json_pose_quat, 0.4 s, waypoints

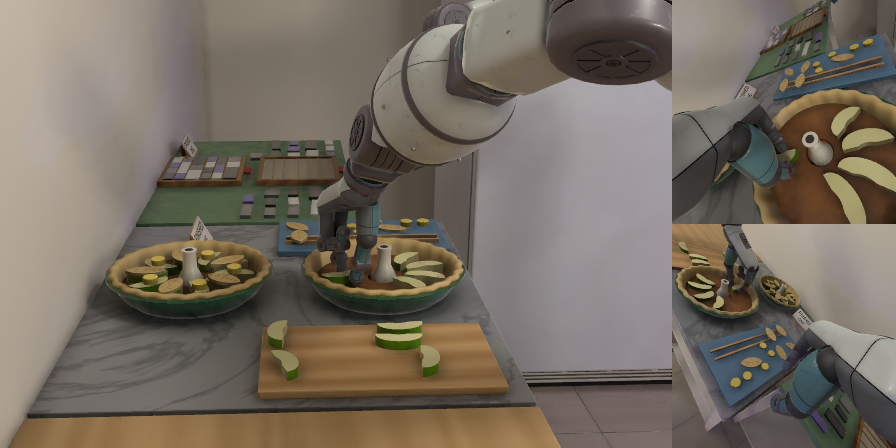R 595 -529 144, 0 0 -100, 87 49 0, 27, tips 21 25 153, 22 91 155, 9 55 93. L 730 -157 47, -1 0 -100, -53 85 0, 7, tips 21 -39 153, 23 -78 155, 9 -55 85. Camera 825 1078 513, -6 -95 -30, -100 6 0
{"right": {"position": [0.595, -0.529, 0.144], "rotation": [0.002, -0.505, -0.863, 0.001], "gripper": 0.027, "thumb": [0.021, 0.025, 0.153], "index": [0.022, 0.091, 0.155], "middle": [0.009, 0.055, 0.093]}, "left": {"position": [0.730, -0.157, 0.047], "rotation": [0.004, 0.276, -0.961, -0.001], "gripper": 0.007, "thumb": [0.021, -0.039, 0.153], "index": [0.023, -0.078, 0.155], "middle": [0.009, -0.055, 0.085]}}

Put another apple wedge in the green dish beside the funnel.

{"right": {"position": [0.595, -0.528, 0.144]}, "left": {"position": [0.730, -0.157, 0.044], "rotation": [0.000, 0.289, -0.957, 0.000], "gripper": 0.000, "thumb": [0.022, -0.043, 0.152], "index": [0.024, -0.073, 0.154]}}
